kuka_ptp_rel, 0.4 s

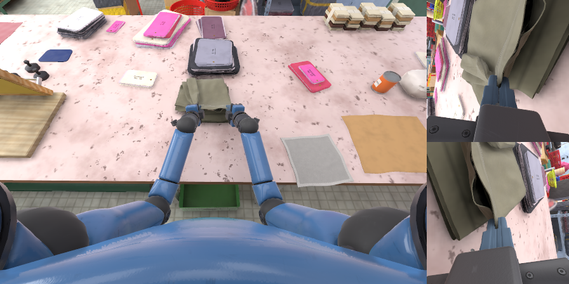R joints -11 9 93 8 -41 -86, 674 -78 116, 84 26 -47, 50 -7 86, 3. L joints -15 11 92 -8 -46 -68, 675 75 110, 84 -13 -53, -54 -14 -83, 5. Torso joints 624. Base. Head 0 60. Camera 97 0 784, 50 0 -87, 0 -100 0

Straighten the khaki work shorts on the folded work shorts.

R: PTP_REL {A1 0.03, A2 -2.32, A3 -5.33, A4 2.98, A5 11.39, A6 -6.74}
R: GRIP(0.0)
L: PTP_REL {A1 -0.60, A2 -2.41, A3 -4.70, A4 -4.45, A5 10.76, A6 0.18}
L: GRIP(0.3)
